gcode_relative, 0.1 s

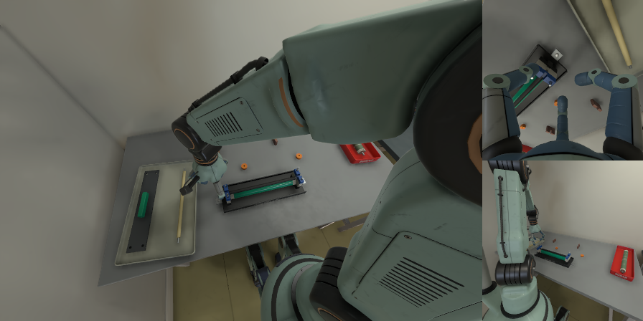R 299 221 110, 0 0 -100, 97 24 0, 55, tips 0 -49 146, 25 14 133, -25 14 133. Base. Head -14 56. Camera 51 193 591, 54 -14 -83, -24 -97 0

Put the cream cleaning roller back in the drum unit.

G91 G1 X-1.2 Y9.3 Z-2.3 A-0.1 B0.0 C4.1 S42.0
M100 (thumb) 0.0 3.2 -3.3
